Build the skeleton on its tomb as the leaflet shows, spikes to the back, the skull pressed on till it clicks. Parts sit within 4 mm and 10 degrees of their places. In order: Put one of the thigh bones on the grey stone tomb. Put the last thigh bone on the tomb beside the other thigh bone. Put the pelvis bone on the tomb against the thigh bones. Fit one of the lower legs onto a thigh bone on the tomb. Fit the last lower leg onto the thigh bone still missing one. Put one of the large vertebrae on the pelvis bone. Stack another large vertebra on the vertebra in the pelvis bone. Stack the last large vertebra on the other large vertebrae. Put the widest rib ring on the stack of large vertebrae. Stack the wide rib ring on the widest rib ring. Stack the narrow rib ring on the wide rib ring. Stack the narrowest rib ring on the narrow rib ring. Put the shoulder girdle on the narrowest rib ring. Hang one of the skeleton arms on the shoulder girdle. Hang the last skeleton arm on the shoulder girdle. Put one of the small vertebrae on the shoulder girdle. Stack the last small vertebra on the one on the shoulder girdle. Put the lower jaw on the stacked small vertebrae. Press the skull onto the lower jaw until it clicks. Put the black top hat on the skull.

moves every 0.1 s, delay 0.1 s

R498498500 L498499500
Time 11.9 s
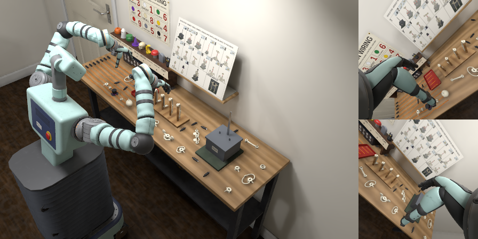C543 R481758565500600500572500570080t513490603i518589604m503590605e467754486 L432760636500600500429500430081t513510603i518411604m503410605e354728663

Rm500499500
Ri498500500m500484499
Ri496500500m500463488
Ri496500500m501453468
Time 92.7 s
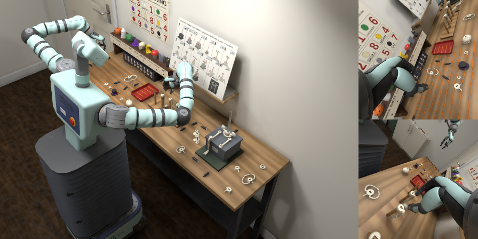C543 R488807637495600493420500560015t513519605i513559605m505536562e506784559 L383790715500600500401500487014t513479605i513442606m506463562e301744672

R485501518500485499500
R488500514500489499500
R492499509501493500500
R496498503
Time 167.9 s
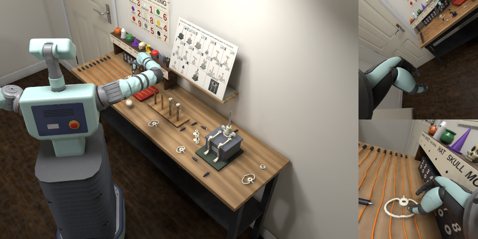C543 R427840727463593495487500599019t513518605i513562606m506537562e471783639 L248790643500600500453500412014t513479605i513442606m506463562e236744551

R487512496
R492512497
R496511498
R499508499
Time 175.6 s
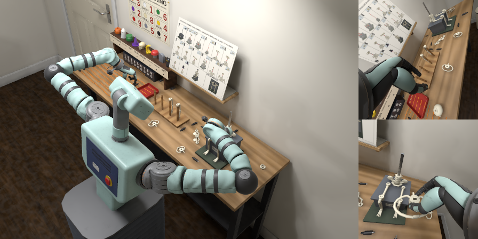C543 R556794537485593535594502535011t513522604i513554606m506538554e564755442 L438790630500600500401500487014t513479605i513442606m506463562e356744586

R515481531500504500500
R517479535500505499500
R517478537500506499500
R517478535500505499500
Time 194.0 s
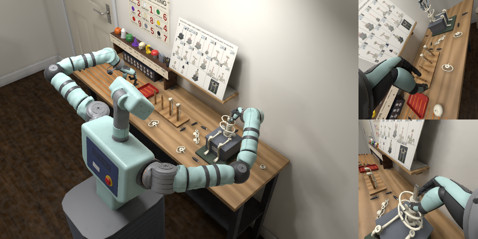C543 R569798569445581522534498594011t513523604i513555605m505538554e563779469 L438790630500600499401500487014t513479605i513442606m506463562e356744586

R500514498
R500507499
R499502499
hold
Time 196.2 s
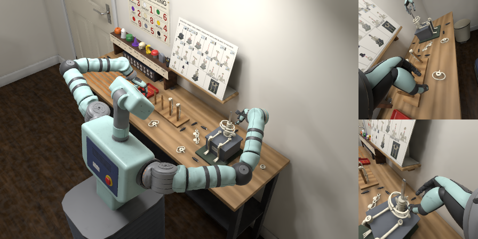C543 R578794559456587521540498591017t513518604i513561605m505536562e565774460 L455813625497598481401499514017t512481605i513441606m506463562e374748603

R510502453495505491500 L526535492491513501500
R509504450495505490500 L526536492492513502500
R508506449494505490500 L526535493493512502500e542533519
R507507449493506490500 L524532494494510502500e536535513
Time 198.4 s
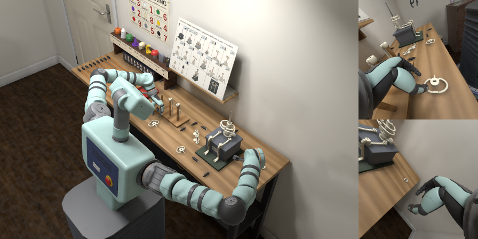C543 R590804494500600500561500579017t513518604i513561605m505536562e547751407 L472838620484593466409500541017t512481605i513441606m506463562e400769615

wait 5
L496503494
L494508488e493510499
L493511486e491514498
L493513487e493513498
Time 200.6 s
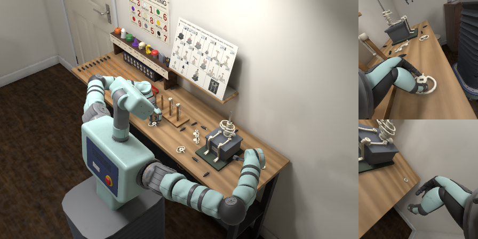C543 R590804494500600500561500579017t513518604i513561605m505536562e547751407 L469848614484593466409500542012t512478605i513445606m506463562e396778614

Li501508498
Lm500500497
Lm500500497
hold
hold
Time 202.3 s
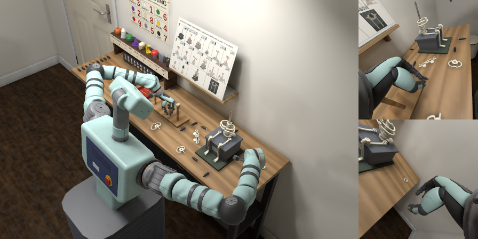C543 R590804493500600500561500579017t513518604i513561605m505536562e547750407 L492820603502593463400499494001t513471603i514452604m505463558e397761614

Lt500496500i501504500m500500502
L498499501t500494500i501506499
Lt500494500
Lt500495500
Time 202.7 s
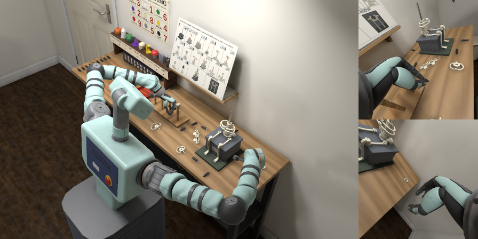C543 R590804494500600500561500579017t513518604i513561605m505536562e547750407 L492820603503593463400500492000t513468605i514456605m505463562e397760614

Lt500498499i500501500
L495503502500502500500t500501499i499499500
L489509506500504500500t500508500i499492501
L482517511500508500500t500513500i499485500
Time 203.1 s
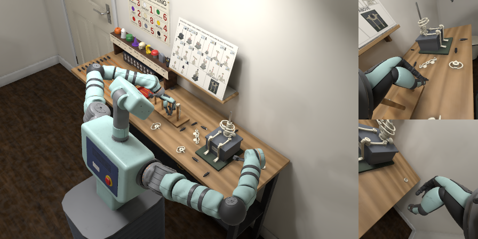C543 R590804493500600500561500579017t513518604i513561605m505536562e547750407 L491821604502593463400500495000t513467604i514456606m505463562e397761614

L476524515500513500500t500513500i499485500
L474526517500514499500
L474526517500514500500
L478521514500511500500
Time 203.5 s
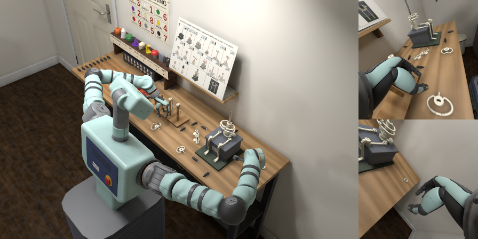C543 R590804494500600500561500579017t513518604i513561605m505536562e547750407 L480832611495593463401500513016t512480605i513441606m505463562e393768614

L484515510500508500500
L491508505
hold
hold
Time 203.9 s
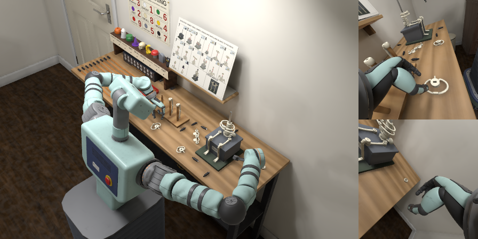C543 R590804494500600500561500579017t513518604i513561605m505536562e547750407 L475838615492593463403500523017t513481604i513440606m505463562e393773614

L499498499
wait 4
L499500498
L498503494500501500500
L496507489
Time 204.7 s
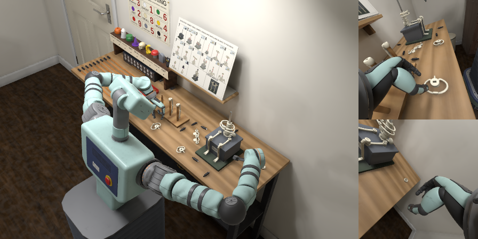C543 R590804494500600500561500579017t513518604i513561605m505536562e547750407 L475839615491593464403500523017t513481604i513440606m505463562e393773614

L496511486500501500500
L496512486
L497512490
L498511495
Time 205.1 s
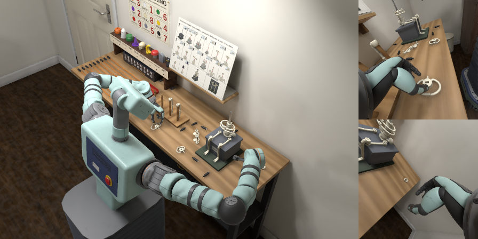C543 R590804493500600500561500579017t513518604i513561605m505536562e547750407 L473843610491593464403500524017t513481604i513440606m505463562e391774613

L499509498
L499507500e505502501
L499503500
hold
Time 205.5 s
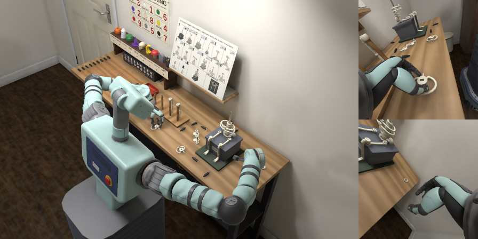C543 R590804494500600500561500579017t513518604i513561605m505536562e547750407 L473848609491593463403500524017t513481604i513440606m505463562e392776613

hold
Lt500495500i500507500
hold
Lt500495500i500507499
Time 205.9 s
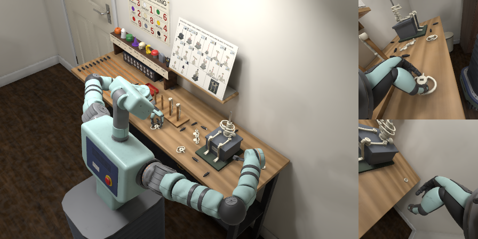C543 R590804493500600500561500579017t513518604i513561605m505536562e547750407 L473848608491593464403500524016t513480604i513441606m505463562e392776613

Lt500499500
Lt501495499i501507498m500500499
Lt500492498i501508498m500500497
hold
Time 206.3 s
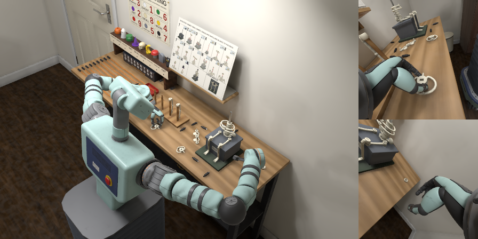C543 R590804494500600500561500579017t513518604i513561605m505536562e547750407 L473848609491593464403500524012t513479605i513446605m505463562e392776613

Li501508498m500500497
Lt501493498m500500497
hold
hold
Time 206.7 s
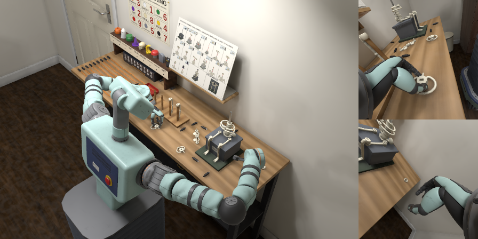C543 R590804494500600500561500579017t513518604i513561605m505536562e547750407 L473848609491593464403500524011t512478604i513446605m505463558e392776613

L501491498m500500497
L505483497500498500500
L514478494500493500500
L522475489500489500500
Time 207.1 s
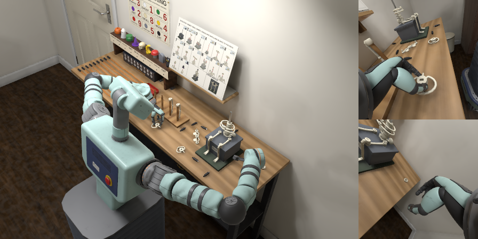C543 R590804494500600500561500579017t513518604i513561605m505536562e547750407 L475844608492593463402500521011t513478604i513446605m505463555e392774613

L529472486500486500500
L534470485500483500500
L534470485500482500500
L533472484500482500500
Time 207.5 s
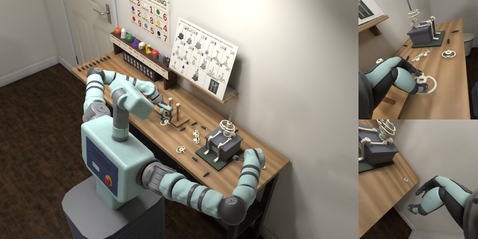C543 R590804493500600500561500579017t513518604i513561605m505536562e547750407 L489832602500593463400499498011t513478604i513446605m505463555e396767614

L532473484500482500500
L531473485500482500500
L530474486500482500500
L529475486500482500500
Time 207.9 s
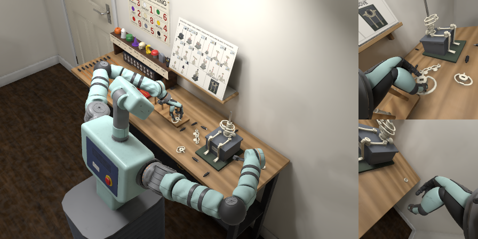C543 R590804493500600500561500579017t513518604i513561605m505536562e547750407 L504820595509593464404498472011t513478604i513446605m505463555e406758615

L529475486500482499500
L530475486499482499500e531487496
L530475486499482499500e533486494
L529475486500481500500
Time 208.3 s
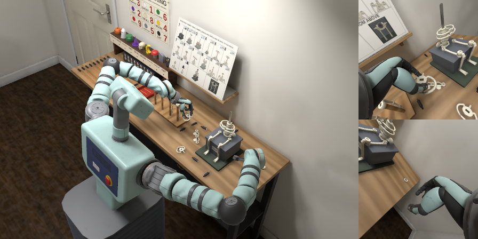C543 R590804493500600500561500579017t513518604i513561605m505536562e547750407 L520809588520593468417499444011t513478604i513446605m505463555e423750613

L529474486500481500500
L530474486500482500500
L531474485500482500500
L531474485500482500500
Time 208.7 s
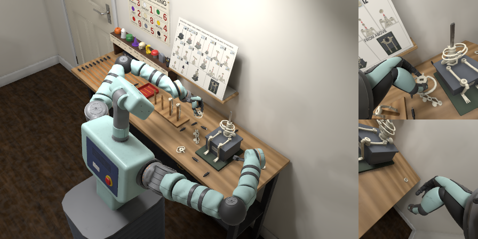C543 R590804493500600500561500579017t513518604i513561605m505536562e547750407 L532799583527593474433498425011t513478604i513446605m505463555e435745609

L532473484500482500500
L534472484500482500500
L533472484500484500500
L531473485500485499500
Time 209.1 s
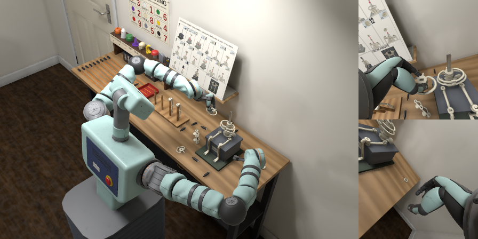C543 R590804493500600500561500579017t513518604i513561605m505536562e547750407 L548787576532593482456498410011t513478604i513446605m505463555e453737596

L524478488500488499500
L516485492500493499500
L507492497500496499500
L500497499
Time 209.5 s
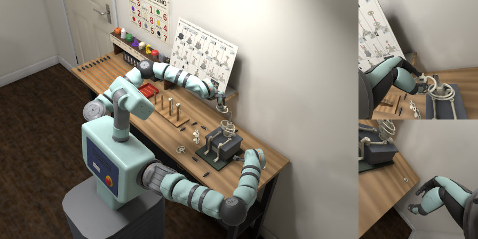C543 R590805493500600500561500579017t513518604i513561605m505536562e547750407 L558779572535593487470498405011t513478604i513446605m505463555e465733583

L498498500
hold
hold
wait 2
L498499501
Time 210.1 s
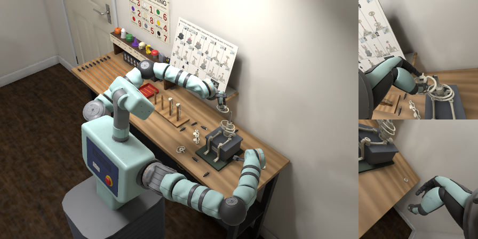C543 R590804493500600500561500579017t513518604i513561605m505536562e547750407 L558779572536593487471498404011t513478604i513446605m505463555e465733582

hold
Lt499493498m500499499
hold
hold
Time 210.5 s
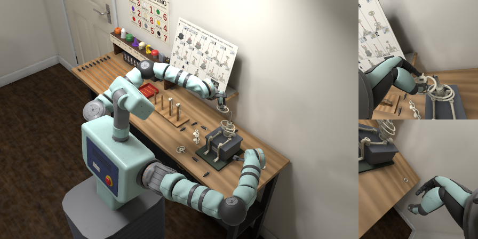C543 R590804493500600500561500579017t513518604i513561605m505536562e547750407 L558779572536593487471498404011t512478604i513446605m505463554e465733582

hold
hold
hold
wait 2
L506498498t501493499
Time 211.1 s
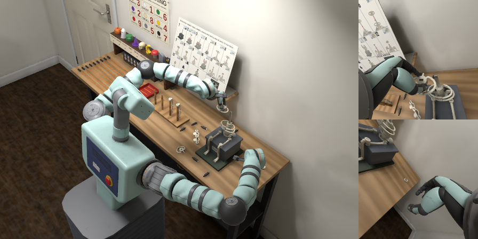C543 R590804493500600500561500579017t513518604i513561605m505536562e547750407 L558779572536593487471498404011t511478604i513446605m505462554e465733582

L514498496500499500500
L516500495500498500500
L514500496500498499500
L509500497
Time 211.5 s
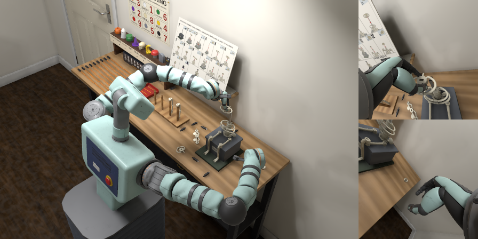C543 R590804493500600500561500579017t513518604i513561605m505536562e547750407 L564780571535593487472498404012t512478604i513446605m505462554e470735577

L505501498
L502502500
L499504500
L498504500
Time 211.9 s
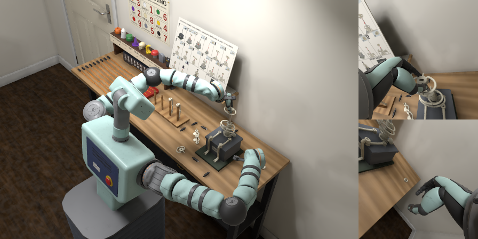C543 R590804493500600500561500579017t513518604i513561605m505536562e547750407 L567781570536592488473498404012t512478604i513446605m505462554e473738574

L498503500t502492498i501507498
L498502500
L498502500
hold
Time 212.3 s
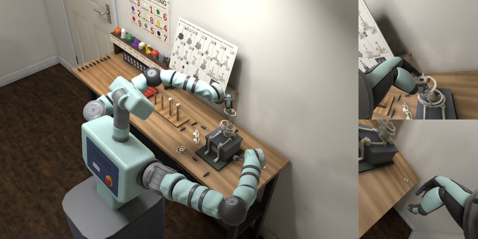C543 R590804493500600500561500579017t513518604i513561605m505536562e547750407 L567783570536592488473498404011t513478604i513446605m505462554e473739575

hold
hold
L498507500
L498517500
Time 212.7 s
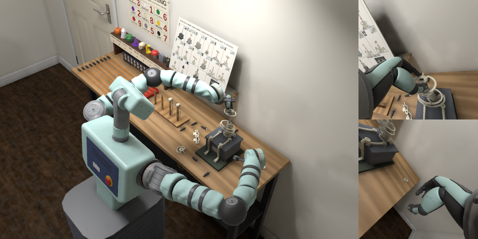C543 R590804493500600500561500579017t513518604i513561605m505536562e547750407 L567784570536592488473498404011t513478604i513446605m505462554e473739575

L498522500
L499523500
L498523500e505511499
L498521500
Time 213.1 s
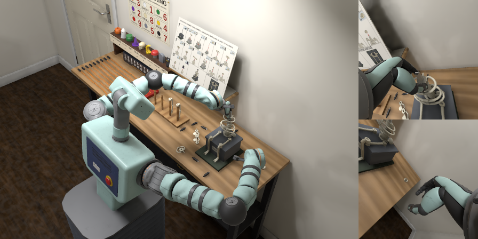C543 R590804493500600500561500579017t513518604i513561605m505536562e547750407 L568795570536592488473498404011t513478604i513446605m505462554e474743576

L498515499
L498509500
L498504500500499500500
hold
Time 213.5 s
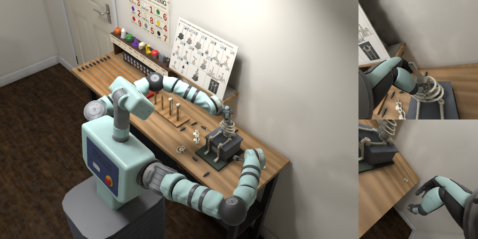C543 R590804493500600500561500579017t513518604i513561605m505536562e547750407 L567801570536592488473498404011t513478604i513446605m505462554e475746576

hold
Lt500495499i501505499
Lt500498500i500502500
Lt500501500i500499500
Lt500501500i500499500
Lt500502500i500498500
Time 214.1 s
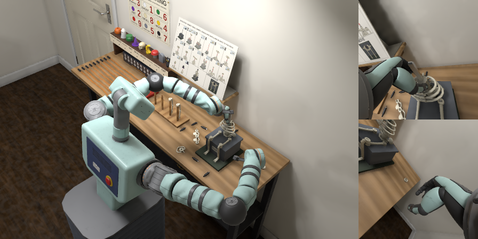C543 R590804493500600500561500579017t513518604i513561605m505536562e547750407 L567801570536592488474498403013t513479604i513445606m505462554e475747576

Lt500502500i500498500
Lt500502500
Lt500501500i500497500m500501502
Lm500501506
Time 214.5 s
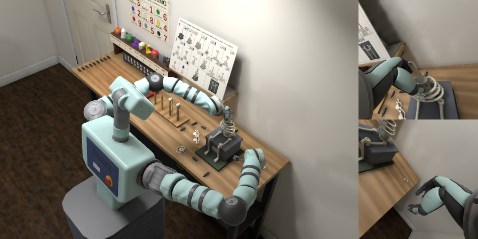C543 R590804493500600500561500579017t513518604i513561605m505536562e547750407 L567801570536592488474498403016t512481604i513442606m505463554e475747576

Lm500501506
L498497500m500500505
L497491500500502499500m500500502
L494485501500504499500m500500502
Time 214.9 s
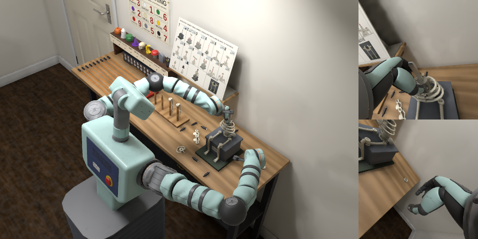C543 R590805493500600500561500579017t513518604i513561605m505536562e547750407 L567800570537592488473498404017t512481604i513440606m505464560e474746576

L486485504500507500500m500500502
L478488507500511500500t500499500i500501499
L473492507500514500500
L471496506500515500500i500501500
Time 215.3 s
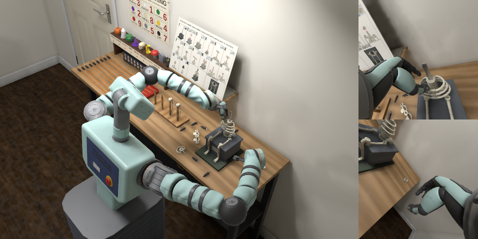C543 R590804493500600500561500579017t513518604i513561605m505536562e547750407 L561795571535592484461499408016t512481604i513441605m505464562e469742583

L472503505500515500500
L473510503500516500500
L474514502499518500500
L475516501499518500500e476511521
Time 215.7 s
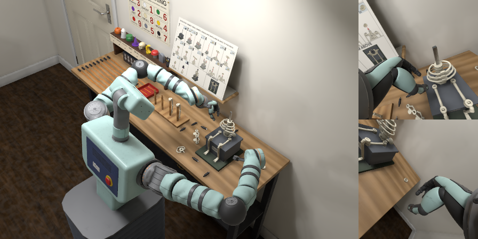C543 R590804493500600500561500579017t513518604i513561605m505536562e547750407 L548799573530592475437499422015t513480604i513441606m505464562e453744599

L476517501499518500500e476512519
L477518500500518500500
L478519500500518500500
L479518500499518500500
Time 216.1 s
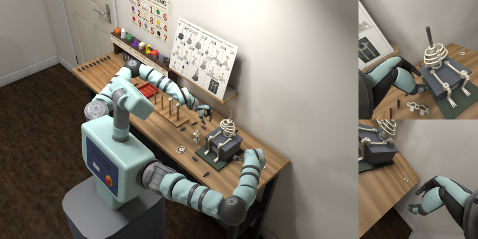C543 R590804493500600500561500579017t513518604i513561605m505536562e547750407 L539807573523592469420500440015t513480604i513441606m505464562e446748605

L480518499499518500500
L480519499499517500500
L480520499499517500500
L480520499500518500500
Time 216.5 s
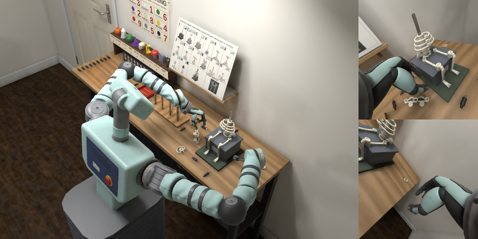C543 R590804493500600500561500579017t513518604i513561605m505536562e547750407 L530816573514592463407499463015t513480604i513441606m505464562e437754610

L480520499500518499500
L480521499499518500500
L479522498499518500500
L478522498500518500500
